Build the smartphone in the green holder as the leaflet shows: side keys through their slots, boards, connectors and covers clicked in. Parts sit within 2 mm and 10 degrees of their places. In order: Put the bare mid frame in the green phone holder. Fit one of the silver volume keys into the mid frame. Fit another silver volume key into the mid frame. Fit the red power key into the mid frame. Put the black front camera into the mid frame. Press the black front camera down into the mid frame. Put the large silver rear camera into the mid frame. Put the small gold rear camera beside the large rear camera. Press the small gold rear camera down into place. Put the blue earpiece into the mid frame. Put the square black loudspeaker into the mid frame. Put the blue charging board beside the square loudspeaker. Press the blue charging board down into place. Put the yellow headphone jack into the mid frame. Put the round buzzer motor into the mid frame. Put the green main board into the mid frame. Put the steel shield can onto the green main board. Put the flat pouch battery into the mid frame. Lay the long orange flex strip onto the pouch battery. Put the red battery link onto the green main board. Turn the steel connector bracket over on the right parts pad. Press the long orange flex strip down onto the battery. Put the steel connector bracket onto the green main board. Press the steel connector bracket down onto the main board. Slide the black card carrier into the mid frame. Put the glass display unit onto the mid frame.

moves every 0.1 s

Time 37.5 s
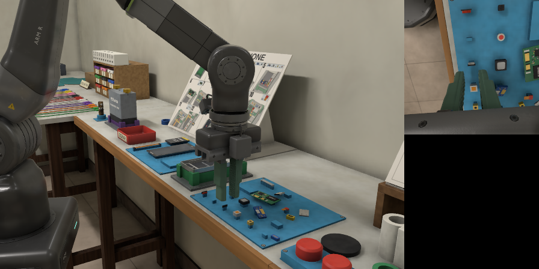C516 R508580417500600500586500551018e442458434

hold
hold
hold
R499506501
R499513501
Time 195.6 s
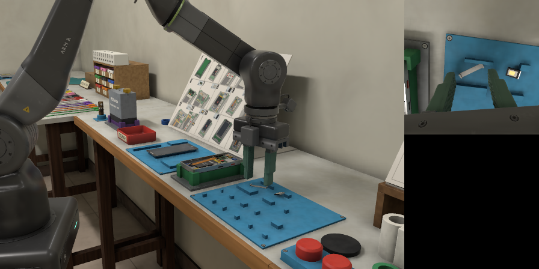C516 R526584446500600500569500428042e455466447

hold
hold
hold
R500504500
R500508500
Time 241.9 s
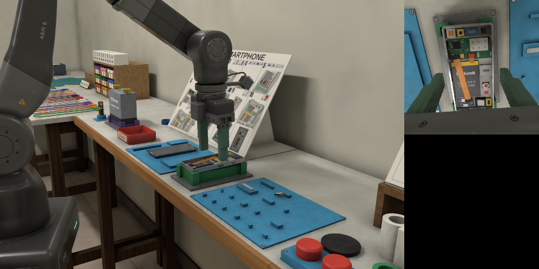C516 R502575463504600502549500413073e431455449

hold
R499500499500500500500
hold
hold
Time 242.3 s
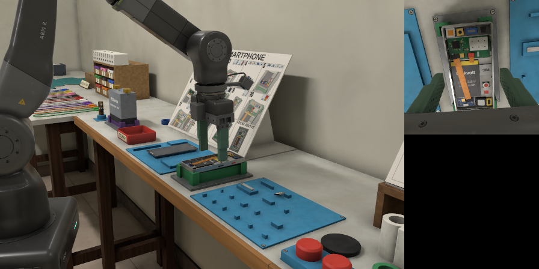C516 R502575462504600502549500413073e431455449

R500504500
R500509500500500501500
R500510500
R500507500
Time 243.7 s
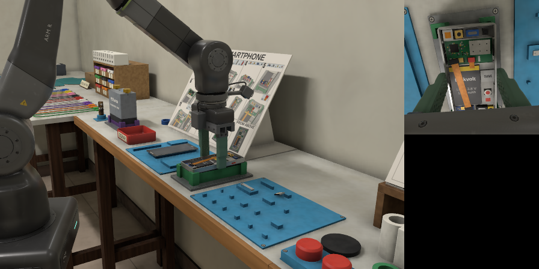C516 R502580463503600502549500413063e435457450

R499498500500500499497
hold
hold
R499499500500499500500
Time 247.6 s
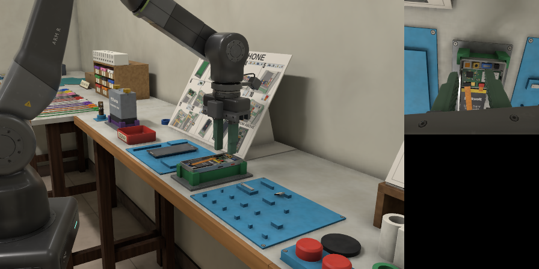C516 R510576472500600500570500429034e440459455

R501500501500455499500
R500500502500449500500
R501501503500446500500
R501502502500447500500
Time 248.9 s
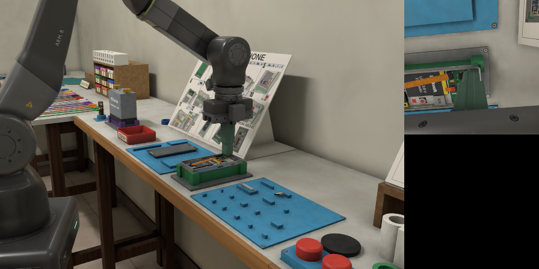C516 R511578474500600500586500551000e442461457

R499502500
R499502500
hold
hold
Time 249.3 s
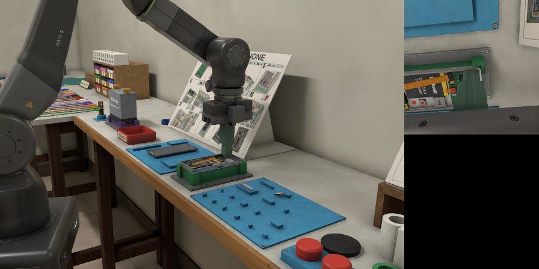C516 R511579474500600500586500551000e442461457

hold
R500500498
hold
R500500498
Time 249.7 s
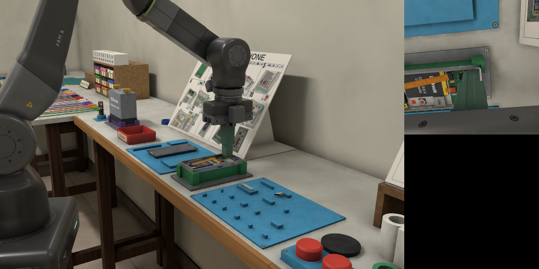C516 R511579474500600500586500551000e442461457

R500500498
hold
R499500501
R498501502
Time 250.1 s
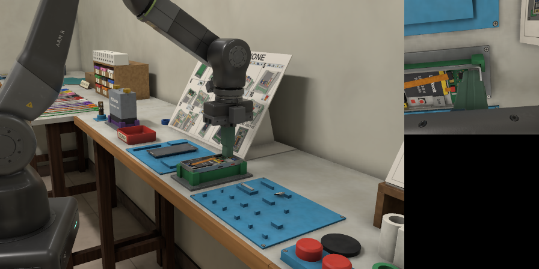C516 R511579473500600500586500551000e442461457

R498501502
hold
hold
R499500500
R499498499
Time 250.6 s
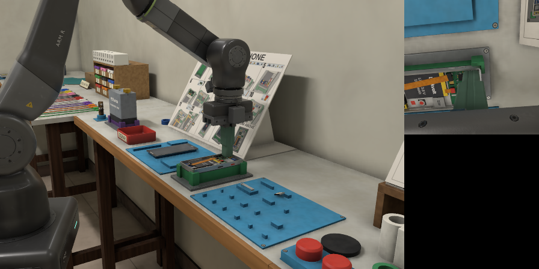C516 R511579474500600500586500551000e442461457

R499496499
R499494499
R500495499
R499495498
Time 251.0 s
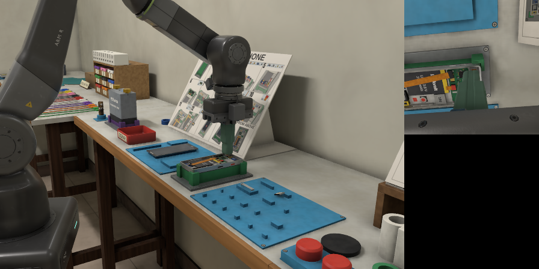C516 R511577473500600500586500551000e441461456

R492493491
R484490483
R475491473
R468496466
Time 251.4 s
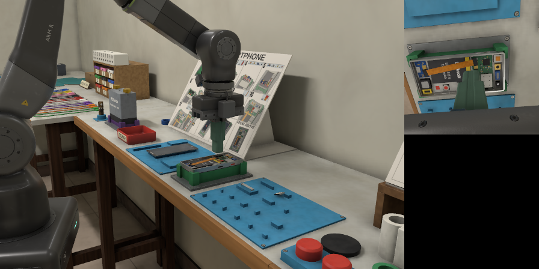C516 R503574465500600500586500551000e435457452

R468501466
R473505471
R481508479
R487508487
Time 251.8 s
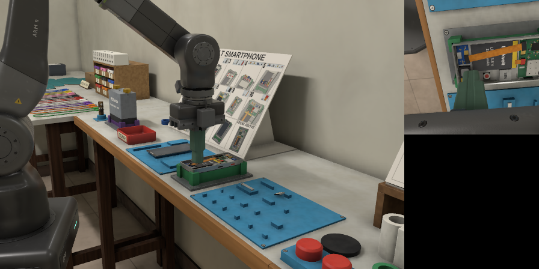C516 R493577454500600500586500551000e427454446

R494505494
R498502498
hold
hold
R500501500
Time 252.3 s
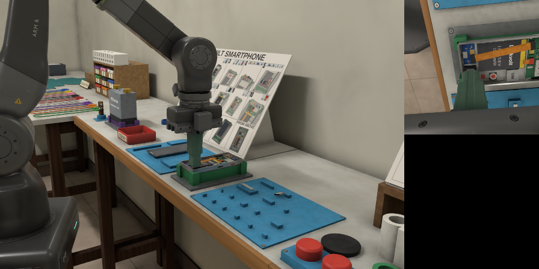C516 R492578453500600500586500551000e427454446

R500502500
R499503500
R499502500
hold
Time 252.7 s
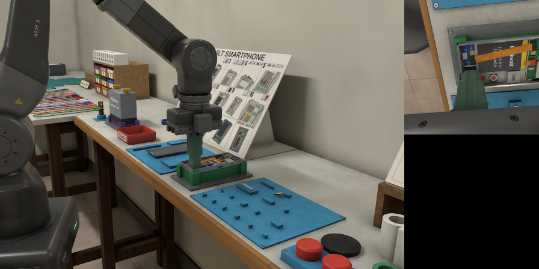C516 R492579453500600500586500551000e428454446

hold
hold
R499501501
R499501501501499500500
R499500502
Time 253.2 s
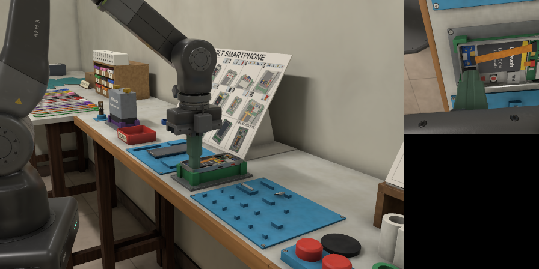C516 R492579453500600500586500551000e428454446

R499500501500500500500
R498500501
hold
R499501500
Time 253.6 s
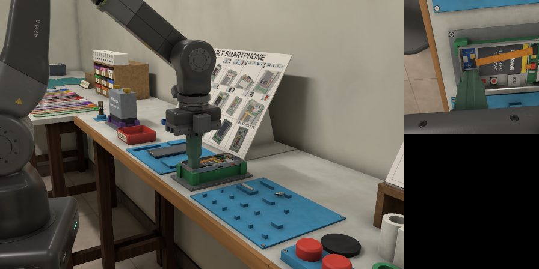C516 R492579454500600500586500551000e428454446

R500501500
hold
hold
R500496500
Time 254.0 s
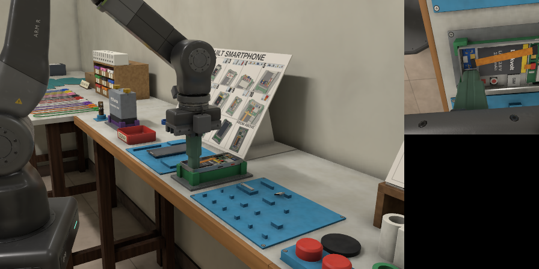C516 R492579454500600500586500551000e428454446

R501491499
R510489495
R522491490500500500514
R536498484
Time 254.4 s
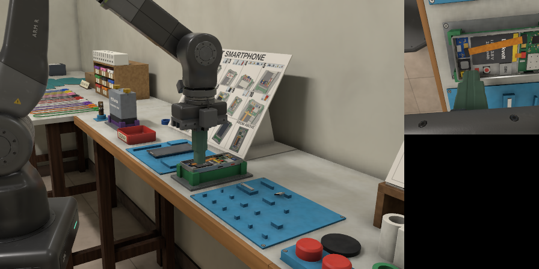C516 R496576452500600500586500551000e429454445

R544503480
R544507480
R538509483
R527509488
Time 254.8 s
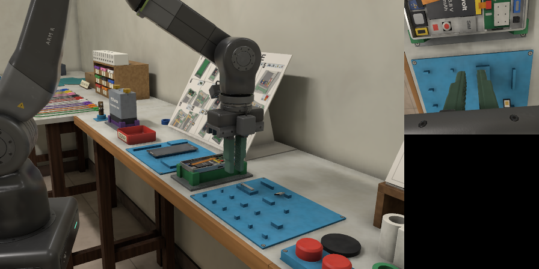C516 R515578444500600500586500551014e444460445

R517508492
R508504496
hold
hold
hold
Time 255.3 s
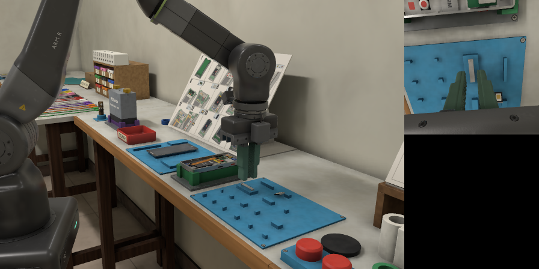C516 R520581441500600500586500551014e449462444

hold
R499507500
R499513500
R500512500
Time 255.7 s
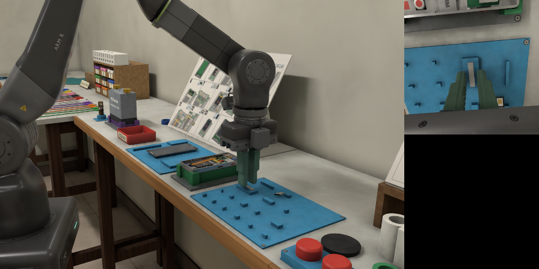C516 R520584441500600500586500551014e451463445

R499506500
R499502500
R499501500
hold
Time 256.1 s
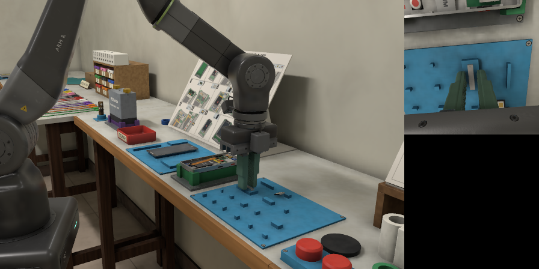C516 R520586442500600500586500551014e452464445

R499499500500500500493
hold
hold
hold
hold
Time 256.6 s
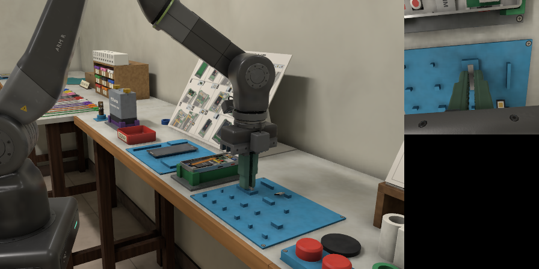C516 R520586442500600500586500551006e452464445

R499500499500500500497
hold
hold
R499500500500500500507
R499497500
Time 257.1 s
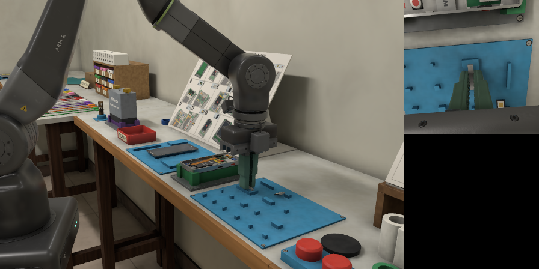C516 R520586441500600500586500551006e452464445

R499492500
R497485504
R493479512
R487478524
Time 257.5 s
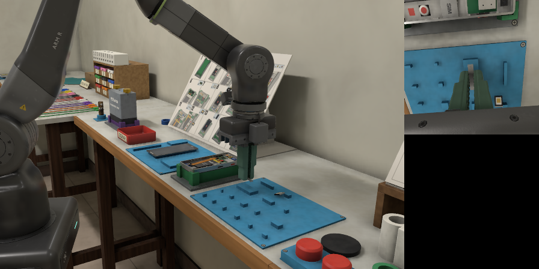C516 R519580444500600500586500551006e448462445

R480482538
R477489545
R478495542
R483501533
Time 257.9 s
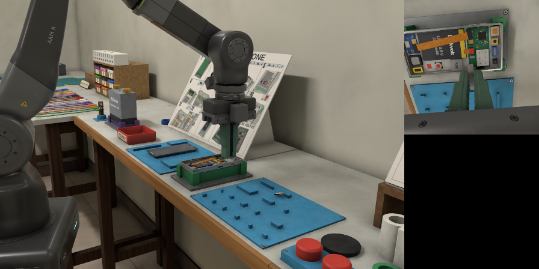C516 R510575461500600500586500552006e439458450

R488506522
R493507512
hold
hold
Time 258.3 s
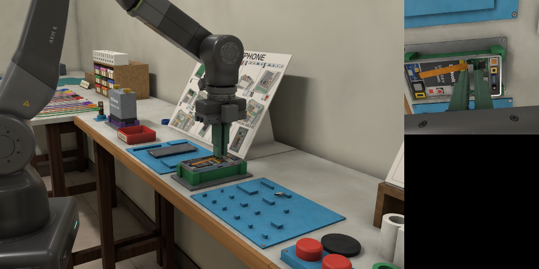C516 R507577468500600500586500551006e438458453

hold
hold
R499501500502500501500
R499504500504499501500
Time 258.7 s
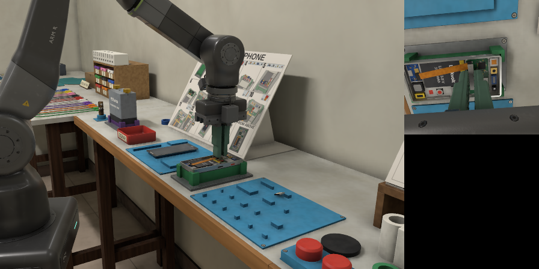C516 R507578468499600502586500552006e438458453

R499504499503499501500
R499503499
R499502500
R499501500500500500510
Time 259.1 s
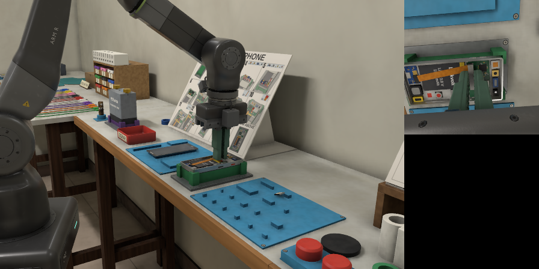C516 R507579468498600504585500552006e439459453

R500500500500500500504
hold
hold
R499499499
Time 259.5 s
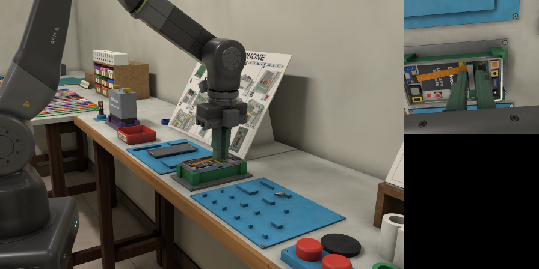C516 R507579468498600504585500552010e440459453

R499497500498500499500
R499495500496500498500
R499496500497500498500
hold
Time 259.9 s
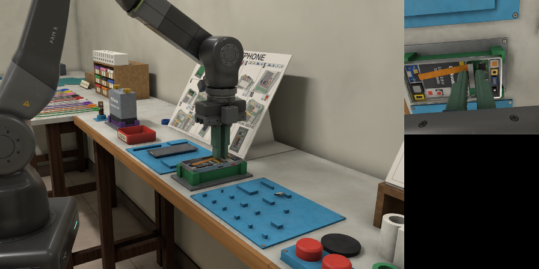C516 R507578468500600500585500552010e438459453

hold
R489498493501505498540
R479497486502509497540
R478498486502507498540
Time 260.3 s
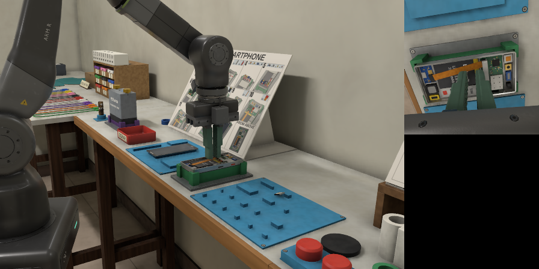C516 R501577464503600502589497545010e434456451

R485500491501503499540
R493501496500501500540
R498500498499500500526
R500501499
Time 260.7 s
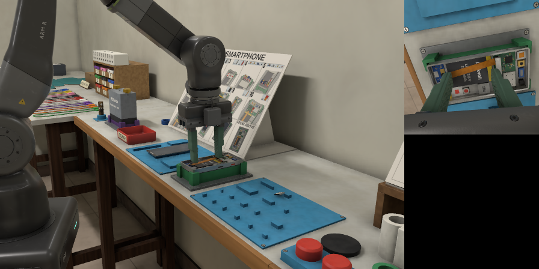C516 R499578463503600502590496544050e431455449

R499503500
R499504500
R499503500
R500504500501500500500
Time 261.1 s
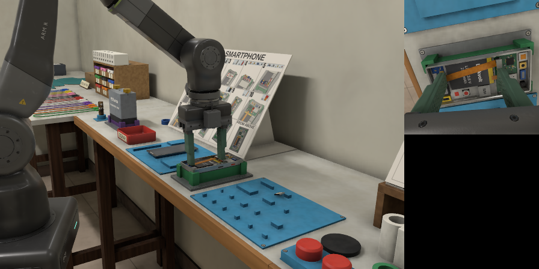C516 R499579463504600501590496544066e432455450

R500505500501500499500
R500507500
R500510500500500499500
R500510500501500498500
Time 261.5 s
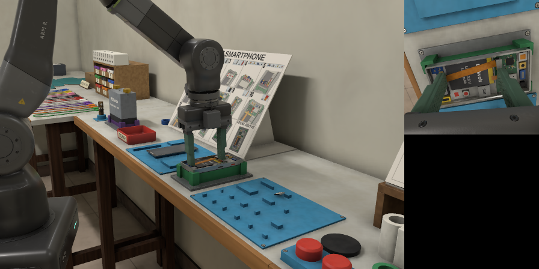C516 R499579463505600502590495544066e432455450

hold
hold
R500510500501501499500
R499510500501502499500
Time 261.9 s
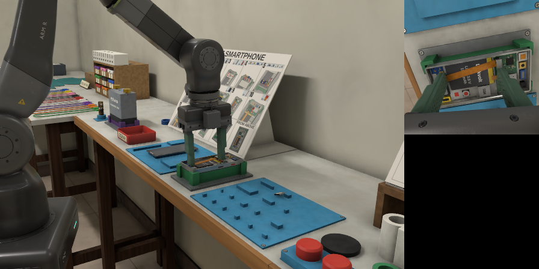C516 R499579463504600502590495544066e432456450

R499510501501503499500
R499510501501503499500
R498510502501504498500
R498510502501504498500
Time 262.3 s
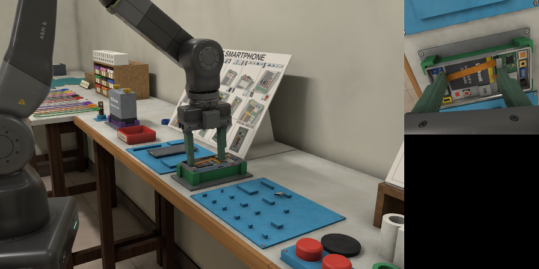C516 R499579463505600502591495541065e431455450

R498510503501504499500
R498510503501504499500
R498510503501504499500
R497510504502504499500
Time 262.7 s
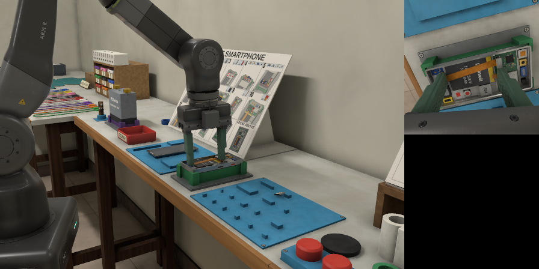C516 R499579463505600501592495538066e431455450

hold
hold
hold
hold
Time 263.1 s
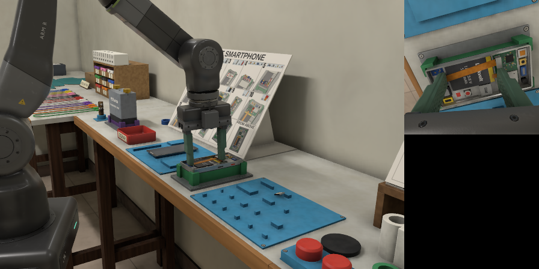C516 R499579463505600501593495537066e431455450

R497510504502503499500
R497510505
R497510505502503499500
R496510506502504499500
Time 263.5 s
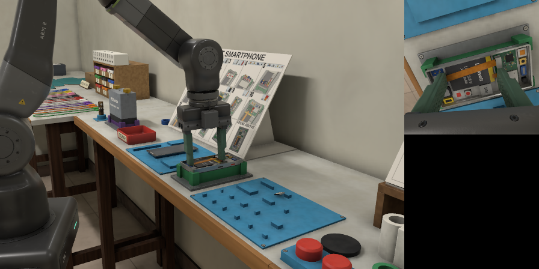C516 R498579463505600501593495536066e431455450

hold
R496510506502503499500
R496510507502504499500
hold
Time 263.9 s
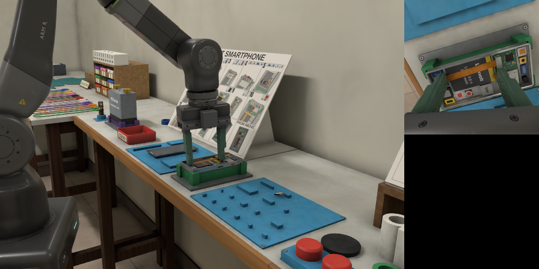C516 R498579463505600500594495534065e431455450

hold
R496510506
hold
hold
R496510505503503500500
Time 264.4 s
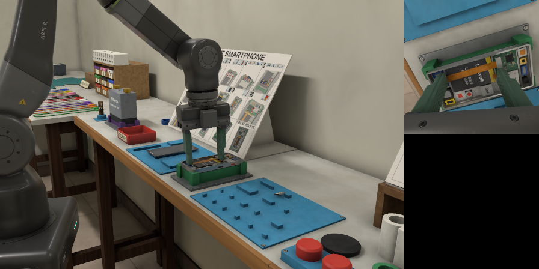C516 R498579463505600500594495534065e431455450

R497511504502502501500
R497511504502502502500
R497511503502502502500
R497512503501502502500
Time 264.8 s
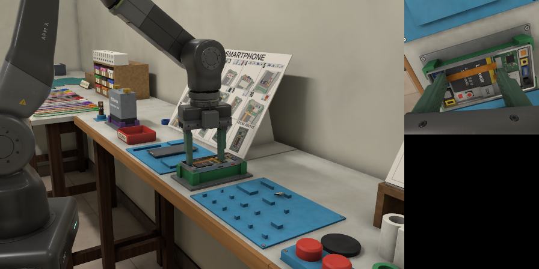C516 R498579463502600500594498533065e432456451

R497514503
R497516503501501502500
R497518502501501503500
R497520502500501504500
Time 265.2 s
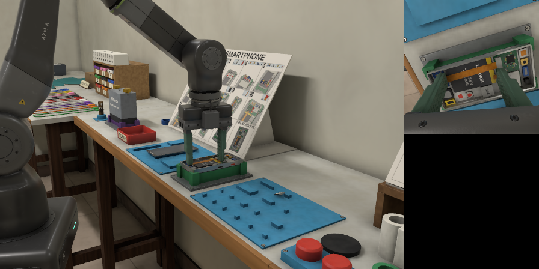C516 R498579463501600500594499533065e433456451

R497522502499501504500
hold
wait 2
R497519502500501503500
R497516502500501502500
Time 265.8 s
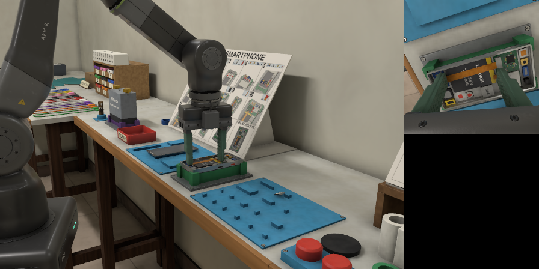C516 R498579463501600500594499533065e433456451

R498513502500501501500
R498510502501501500500
R498507502502501498500
R499504502502501496500
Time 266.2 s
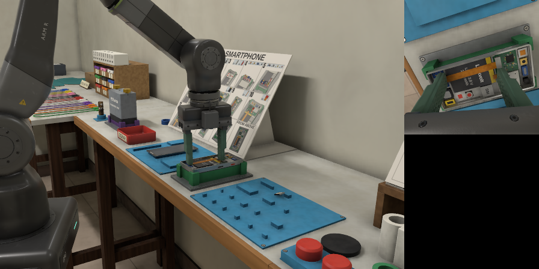C516 R498579463503600501594497533066e432456450

R498504502
hold
hold
R499504501501500499500
R500503500501499500500
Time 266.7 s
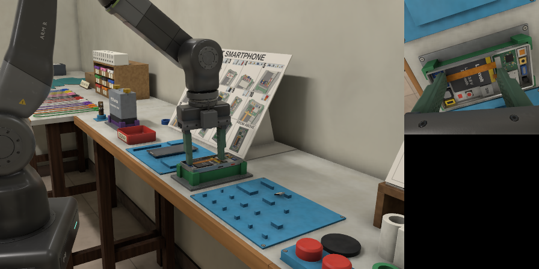C516 R498579463505600501594495534066e431455450

R500501499501499500500
R500498499
R500494498500499502500
R501491497499499504500
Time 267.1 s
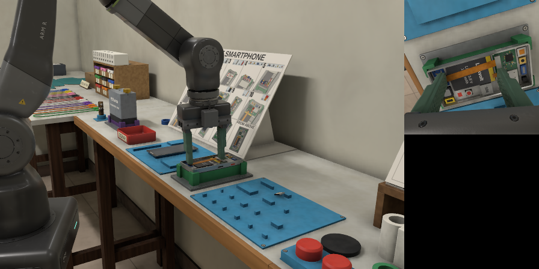C516 R498578463503600501594497535066e431455449

R501494498499499503500
hold
hold
R508497494498499499460
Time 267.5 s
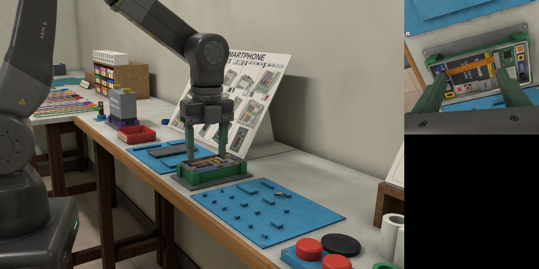C516 R499576462500600501593500536066e431455449

R518494486496498499460
R531497478495496498460
R541501471494495497500
R547505467494495497469
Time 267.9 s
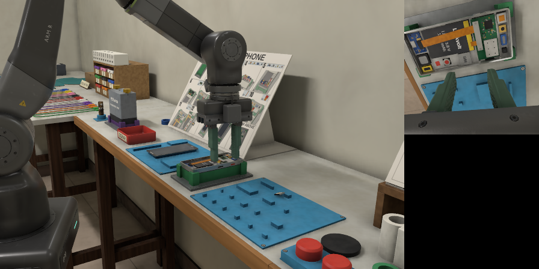C516 R511575453503600494591500541030e439458449

R547508467494495497500
R542510470493495496500
R535510474494495496500
R525509481495495496500
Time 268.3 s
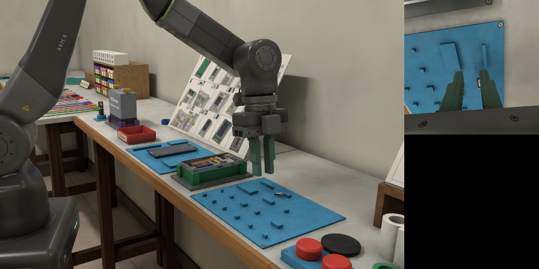C516 R529579441508599485588500547020e452464448

R516509487496497497500
R507506494497498498500
R502502498
hold
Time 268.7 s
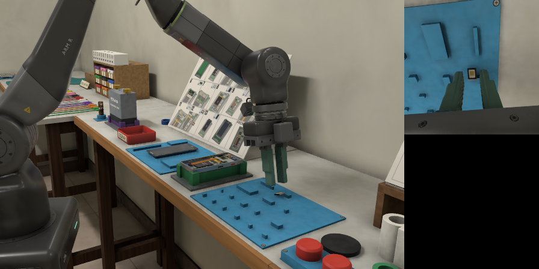C516 R534582437511598481586500550020e456467448

hold
R500506499502501501500
R501513498503501502500
R501512497
